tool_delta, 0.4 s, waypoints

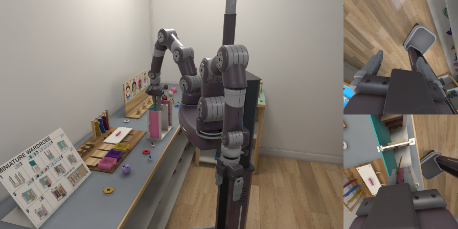R -102 624 1710, 5 99 16, 93 1 -36, 20. L 210 661 850, 0 100 0, -48 0 88, 94. Base. Camera 867, 0 38 93, 100 1 0

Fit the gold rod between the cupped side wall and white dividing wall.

R507530481502500477500 L500500500500500500500 B500500500
